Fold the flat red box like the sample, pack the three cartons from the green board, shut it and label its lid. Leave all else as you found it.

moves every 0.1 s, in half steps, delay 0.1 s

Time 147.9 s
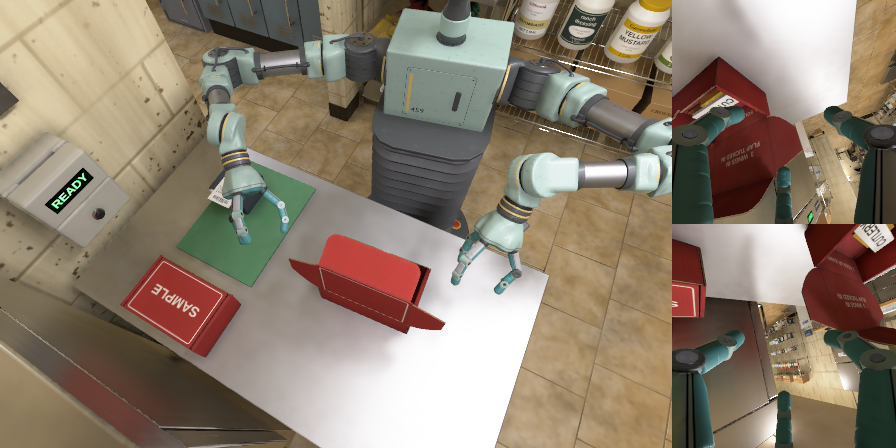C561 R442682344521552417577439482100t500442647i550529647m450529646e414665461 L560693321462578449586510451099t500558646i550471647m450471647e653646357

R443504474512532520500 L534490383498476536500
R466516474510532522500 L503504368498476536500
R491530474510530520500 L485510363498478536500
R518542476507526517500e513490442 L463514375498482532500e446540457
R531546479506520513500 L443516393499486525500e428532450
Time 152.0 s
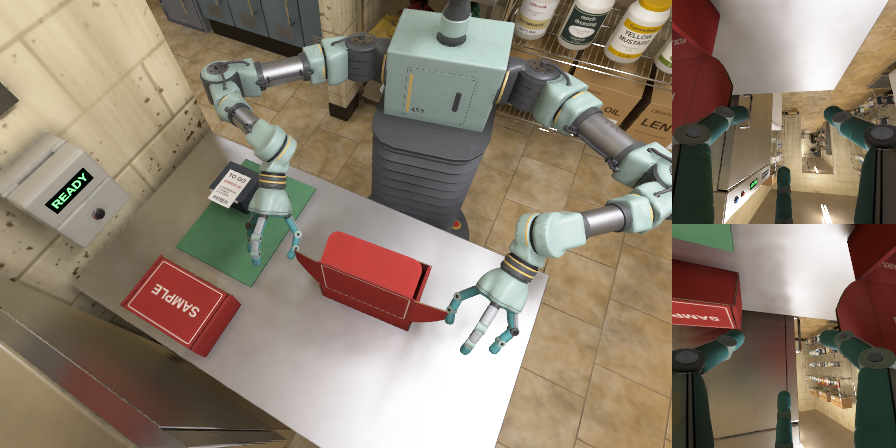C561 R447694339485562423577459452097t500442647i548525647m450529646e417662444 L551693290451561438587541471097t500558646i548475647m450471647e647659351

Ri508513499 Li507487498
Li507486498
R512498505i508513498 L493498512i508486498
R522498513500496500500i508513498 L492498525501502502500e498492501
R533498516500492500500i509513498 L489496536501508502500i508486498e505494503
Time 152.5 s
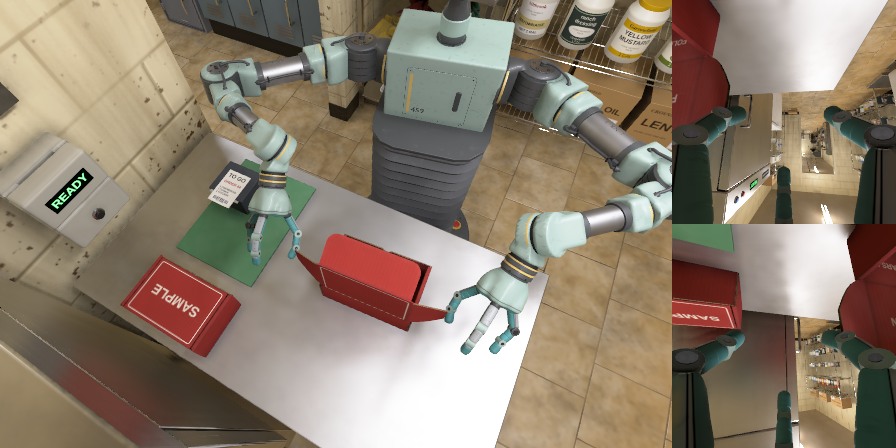C561 R447694339485562423577459452098t500442647i549528647m450529646e417662444 L551693291450561438587541471098t500558646i549472647m450471647e647659351

R537498515500486500500 L486498539501516502500i508488498
R538496508498478499500 L481498534500522500500
R540498501498472499500i504504499 L475498530500528500500i503495499
R541498497499468498500i501502499 L472496526500532500500i500497500
R540496495500468500500i499500499e501500496 L470496525501532502500i499499500
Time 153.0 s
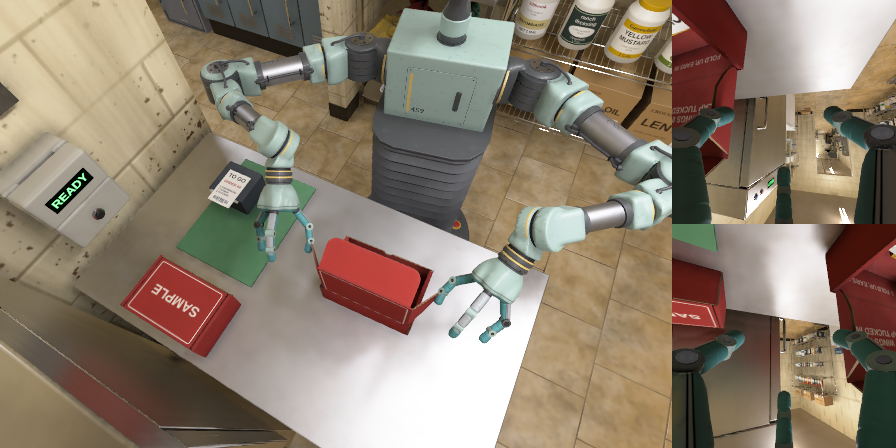C561 R455694341496561421583458464105t500442647i556536646m450529646e417663445 L548694298442561446582541460106t500558646i555462645m450471647e649659352

R532496495500474500500i499499500e502498493 L474496520501526502500i497501501
Ri499498500e502498493 Li496502501
R510496499i498498500 Li497502501
Ri498498500 Li498503500
Ri498498501 Li498503500
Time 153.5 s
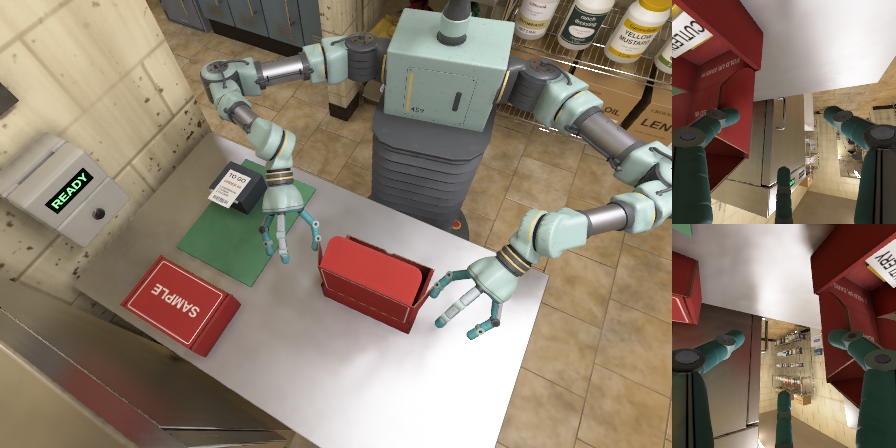C561 R460693340507561421587458475102t500442647i553532646m450529646e417663445 L543693301435561454575542449102t500558646i551466647m450471647e648659352

Ri498499501 Li499503500
Ri498500501 Li500503500
hold
R502498501i499501500
Ri499501500
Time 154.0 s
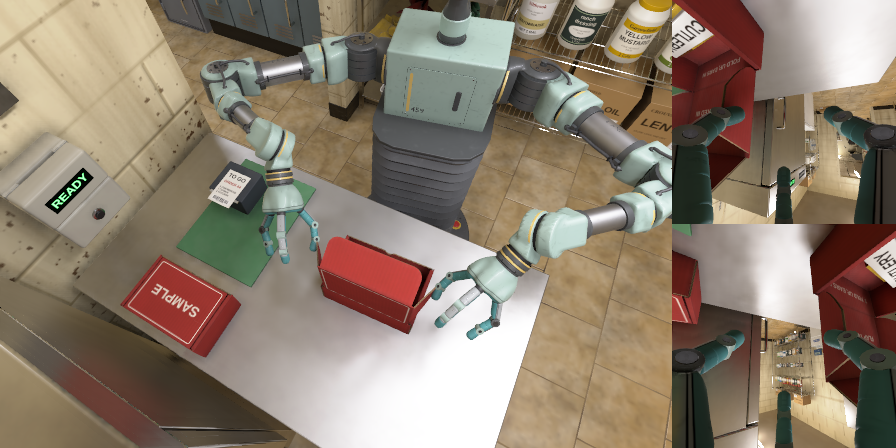C561 R460693340507561421587458475100t500442647i550529647m450529646e417663445 L543693301435561455575542449099t500558646i550472646m450471647e648659352

R504498501500496500500 L499498504500504500500
R509496495497480505500 L491496505496520499500
R518494489495460512500 L481494505491538498500
R522492483494446516500i500502500 L474494505487552497500
R526490480492440517500 L470492504487560497500i501498500
R528490480492438517500 L468490503485562498500
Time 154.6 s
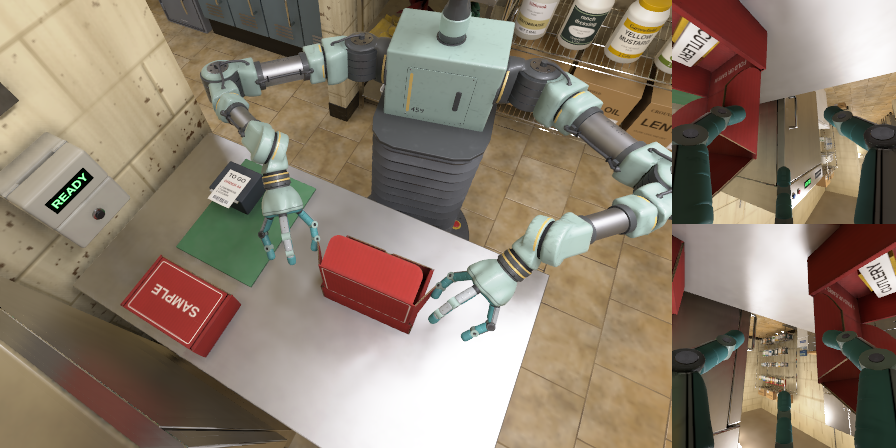C561 R462693338518561423592463492099t500442647i549528647m450529646e417663445 L541693302429560464566539436099t500558646i550473646m450471647e647660351

R527488478492436517500 L466490505485562500500
R528488480492438517500i501503500 L467490507485560500500i501497500
R530488481493444512500 L467490509487556499500
R534492488495464504500 L470492512492540500500
R536498494499486496500e510502475 L476496517i500497501
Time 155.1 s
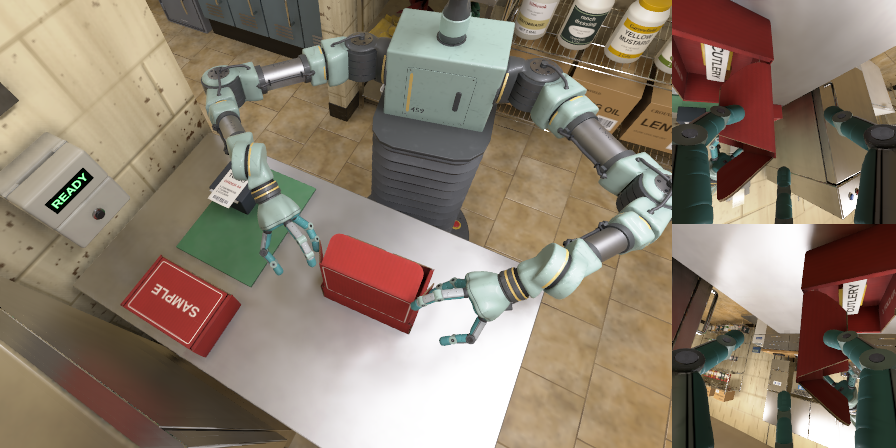C561 R468692334542561433591474533100t500442647i550529647m450529646e418663439 L534692303420560491533531411100t500558646i551472646m450471647e640664348

R537502500502500491500e507500481 L479498520500508500500
R538502502 L481500522499502498500i499497500
R537500498501502498500 L479500522497502497500i499497500
R532500497501498502500 L479500520495504497500i498497500
R524500497 L484500517
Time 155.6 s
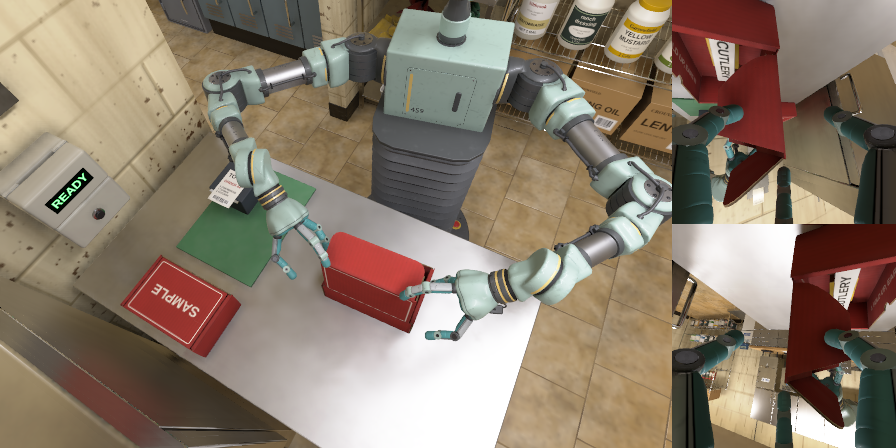C561 R475692333548560436588471539100t500442647i551529647m450529646e420663436 L529692306420560498524529407100t500558646i552471647m450471647e635664346

Li498498500
Ri498502499
hold
Ri498501500
Ri499501500 Li499499500
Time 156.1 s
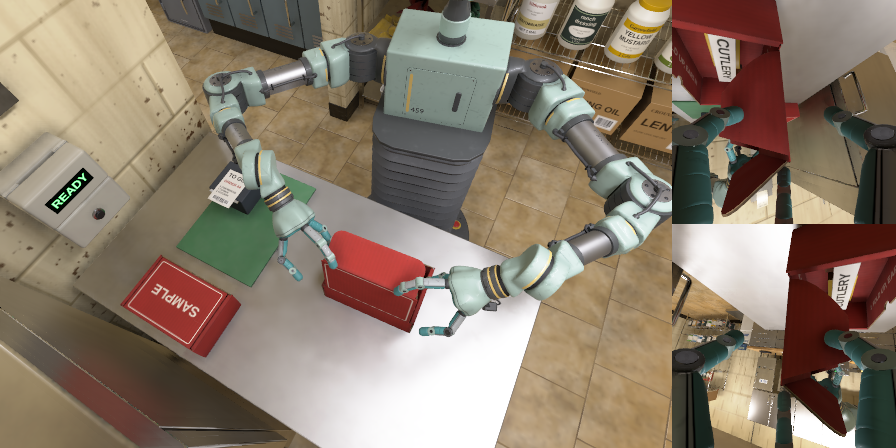C561 R477692332548561437587472540100t500442647i550529646m450529646e420662434 L527692308421561498523527406100t500558646i550470647m450471647e634664346

hold
R503498503498500501500 L501498504
R508500512492498502500 L506500513493502504500i499499499
R515504523485496506500i499501501 L509504526488504508500
R519506530479494508500 L514506536480506512500
R520508536477492508500i500501501 L515508539479506514500i500499500
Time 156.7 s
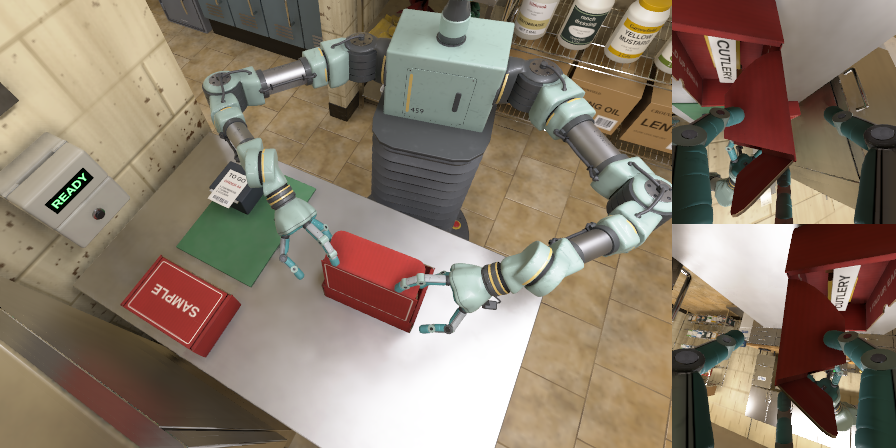C561 R478693334548559435587476542099t500442647i550529646m450529646e420663435 L528693310419559497521524405099t500558646i549471646m450471647e636664346

R520510536475490507500 L517510537479508514500
R520512534475490507500 L515514537479510514500
R519516532475490507500 L514516536478510512500
R519518532475490509500 L512520534478510512500
R519522532475488509500 L513522532478512512500i500500501
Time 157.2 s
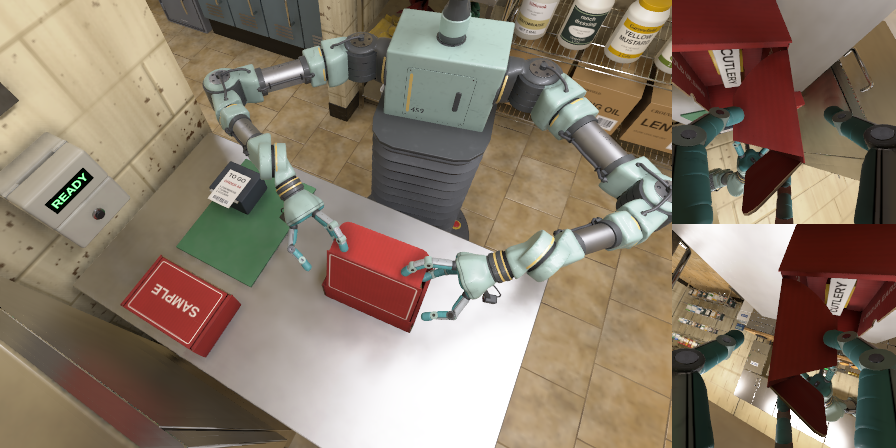C561 R482695340549550429585489551100t500442647i550529647m449529646e417667442 L531695317414550494513511401100t500558646i550471646m449471647e645670350

R517524531475488509500m501500501 L513524532478512512500
R516526529478486510500m501501501 L512526530476514511500
R515526525478486512500i501501499 L510528528475514509500
R517528522481484514500 L508530527477516506500
R516532520481484514500m503500500 L507530525477516506500m503499500
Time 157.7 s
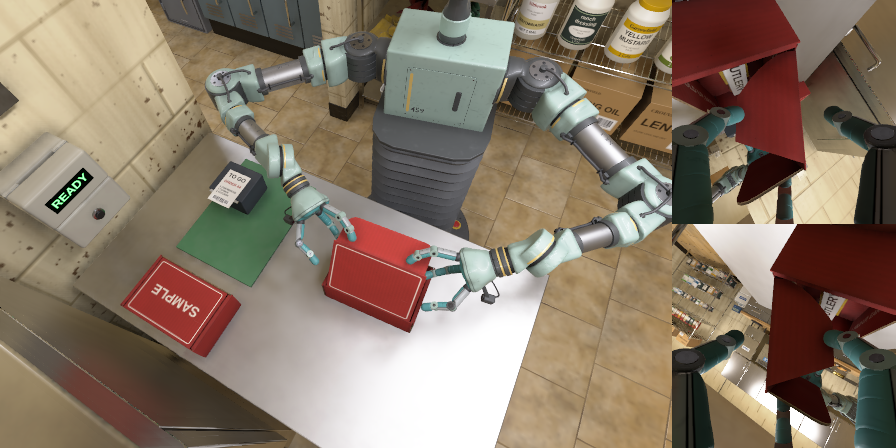C561 R485700346553542426580504559101t500442647i550529647m448529647e416672448 L533700323409542495504495400101t500558646i550471647m448471647e651678353

R514532521479484514500e498510509 L506532523477516508500
R512532520478486512500m504500500e498510509 L506532521477514508500
R508522514486490508500e499506504 L504524515483510507500m503500500
R504512507i499501500m505499500e500506500 L502512508490506503500
Lm504501500
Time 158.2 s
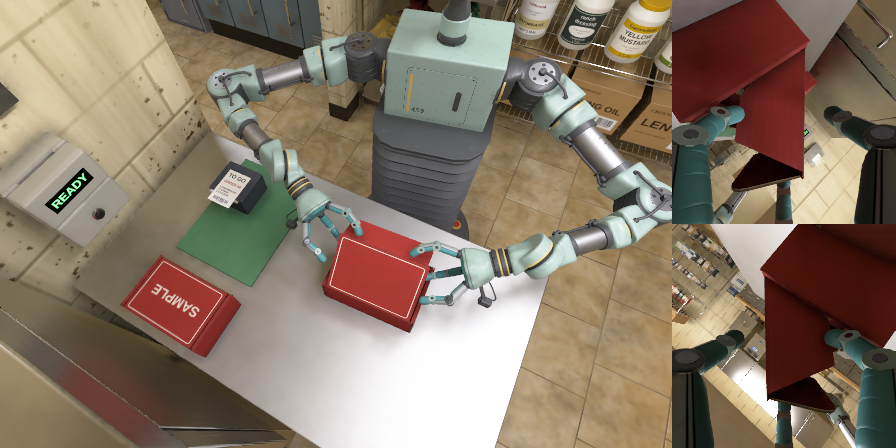C561 R488706349557536426573519566102t500442647i551529646m448530646e415675451 L534706327407536498494481402101t500558646i550471647m448470646e654685356

Ri499501501m505498501
Li500499499m504502500
Ri499501501m506498501 Lm505503501
R502502499496500499500i498501500 L501500502
R502510501491498498500m507497500
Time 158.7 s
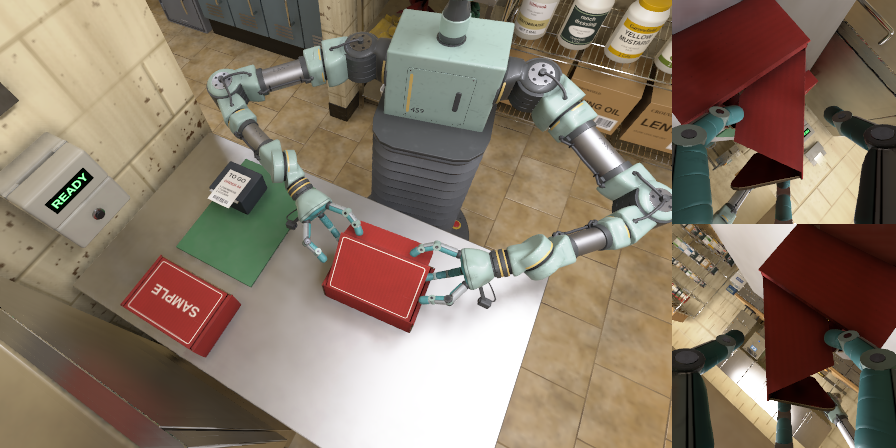C561 R488706350557536426573519566102t500442647i551529647m448530647e415675451 L534706327407536499494480402101t500558646i551471646m449470646e654686356

R503516503488496495500 L501502502
R502520506486496494500i499500500 L501502502m504503501
R502518506488498493500 Li499500501
R500512506
Ri503502500m508498500 Li498500501m502503500
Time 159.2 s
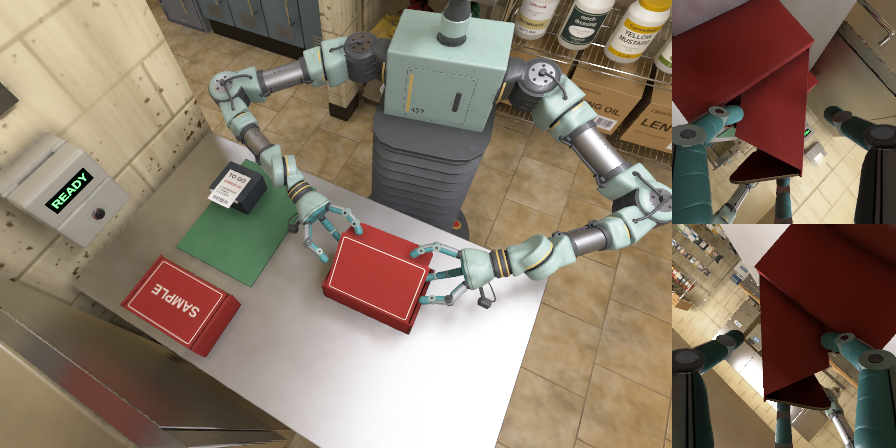C561 R488709350560528425572522566098t500442647i546528647m448529646e415678452 L535707327407537499494480402100t500558646i551471646m451471647e654686356

Ri506503500
R502506499500500500500i507503500
Ri508504500 Li498499500m501502500
Ri509504500m508498501
Ri510505500 Lm500502500
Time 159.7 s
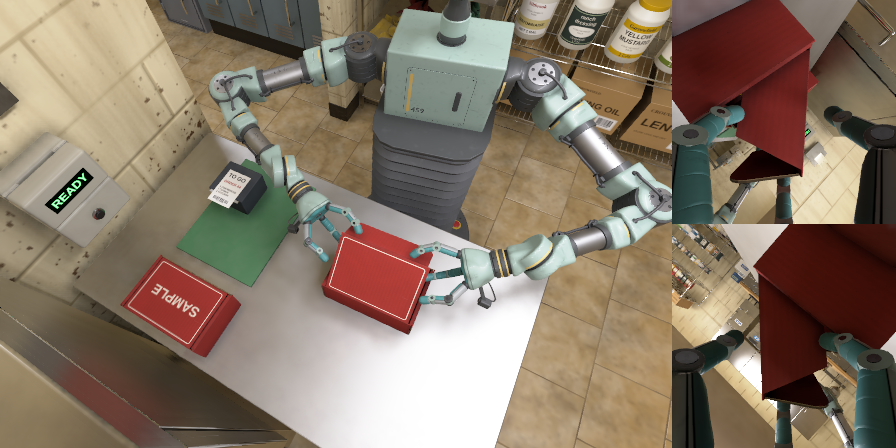C561 R488709351560527425572523566097t500442647i545527647m449529646e415678453 L535707327407537499494480402099t500558646i550471647m451471647e654687356

Ri511505500 L501496502t500496500i496501500
Ri512506499m508498500 L511482501t500488500i490505500m500501500
Ri512506499 L521464502501498498500
Ri513507498 L529442507505488488500t500492500i499500500m500499500e521432502
Ri514507498 L531428514508478475500t500496500i503498500
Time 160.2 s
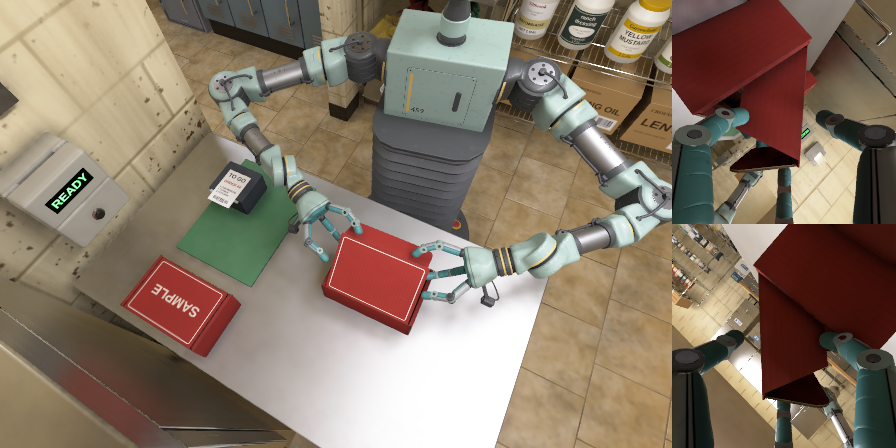C561 R488709351561527425571523566096t500442647i546527647m450529647e415678453 L536704327407537498494480402087t500547646i544475647m451472647e655685357

Ri514508498m507499500 L527422522509468466500t500500501i499500500
Ri515508498 L518426534512460459500t500493499i486507498m511507499e493390491
Ri515508498 L506430544512452455500t500481496i471517494m527516496e466396481
Ri516509498 L488440560511444451500t500498500i498501500m503502500
Rm506499500 L467450576508436448500t500505501i504498501m501501500
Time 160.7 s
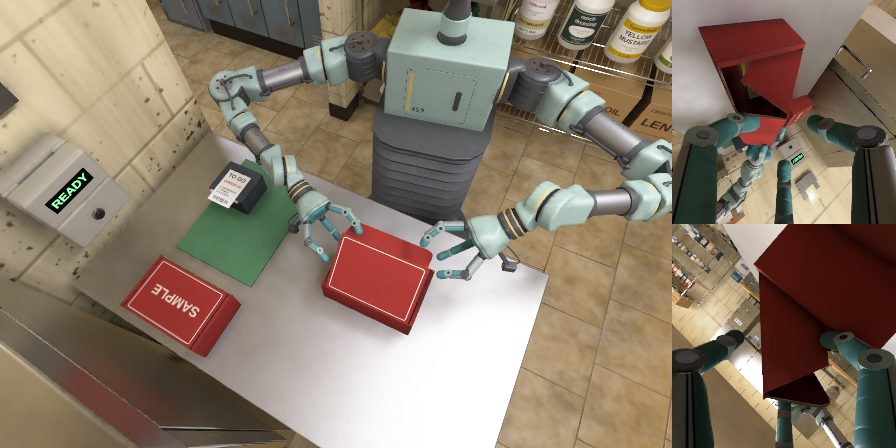C561 R489708350560527425572523566097t500442647i547527647m451529647e415678452 L541691333423561481513486402054t500534645i529483644m466481645e656664356

Ri517509497 L443470580506428446500m495497501
Ri517509497m505499500 L420496572504422447500
Ri518510497 L412514558501428452500e247370487
Rm504498500 L420524541499446465500e287404510
Ri519510496 L443520528498466478500
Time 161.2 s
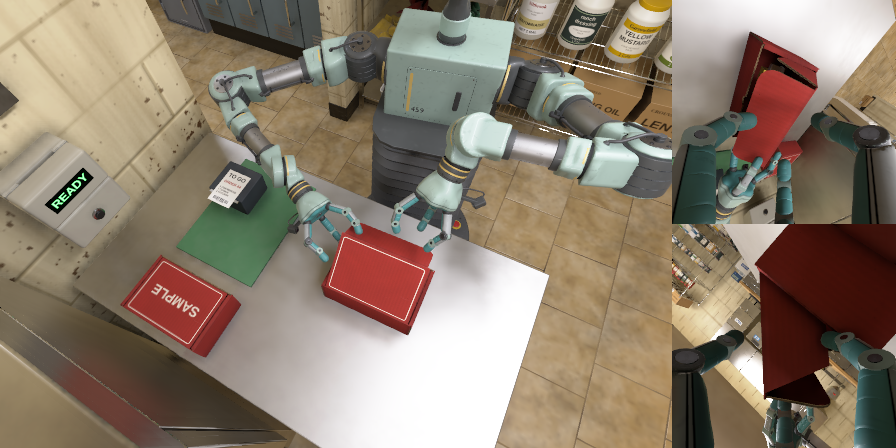C561 R488708350561527425572523566097t500442647i547528647m451530647e415678452 L528689346465582456552477418070t500543646i537478646m462478646e620636348

Ri520509496 L471514516
hold
Ri521509496m504497500 L501500502
L500498500500500500500
L500498500
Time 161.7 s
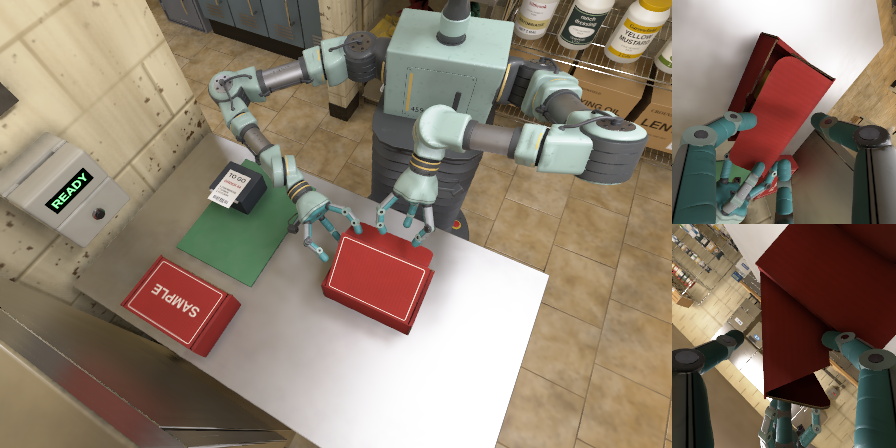C561 R488708350561527425572523566098t500442647i548528647m451529646e415678452 L523691349476584451559473424070t500543646i537478646m462478646e601629351

Ri521510495m503498501
L498500492
Ri522510495 L493500481
L489502474
Ri522511495m503498500 L486506473
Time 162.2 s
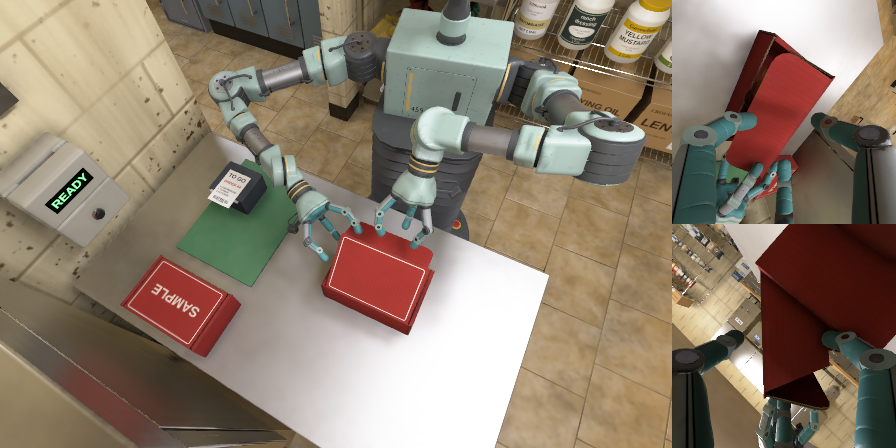C561 R488708350561527425572523566098t500442647i548528647m450529647e415678452 L522691347476584451559473424070t500543646i537478646m462478646e601629351

Ri523511495 L490514478498502501500
L491524482
L493528483
L492530479502500499500
Ri524512494 L492528477506500498500
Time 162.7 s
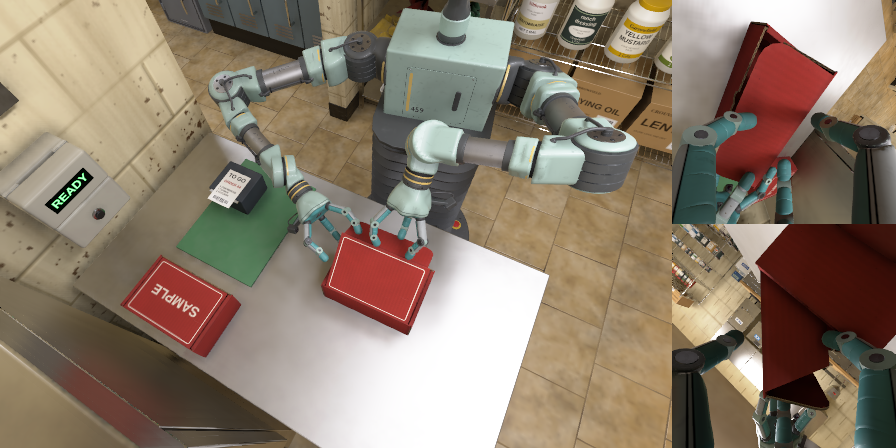C561 R488708350561527425572523566098t500442647i549528647m450529647e415678452 L519695343476584451558472423070t500543646i537478646m462478646e599633349

L491526475511500495500
Rm501499500 L489524476517500493500
Ri525512494m498501500 L489524476520500490500
L489524476522500490500i499501501
L492522479518500491500
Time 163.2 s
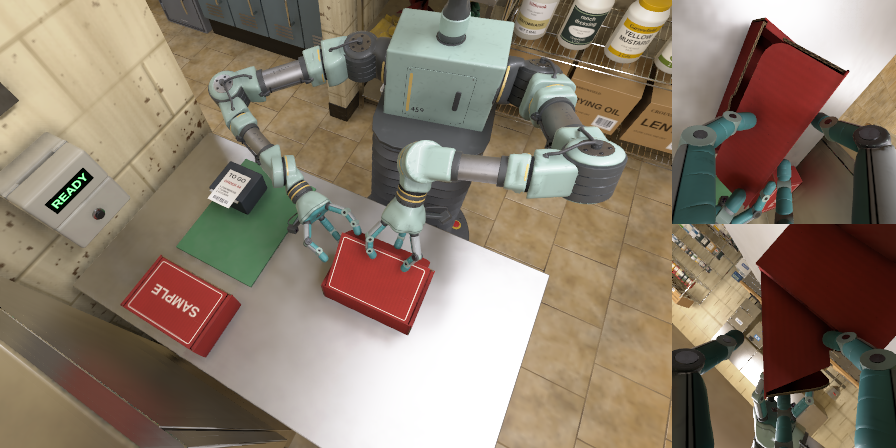C561 R488708350560527425572523566097t500442647i549529647m452528647e415678452 L517701338480589460557477421070t500543646i538478646m462478646e598638348

L497524488508500498500
Ri526511494 L502526501493500504500
L510530512482500509500
L513532517474500511500
Ri526511494 L513532517475500513500m501500500
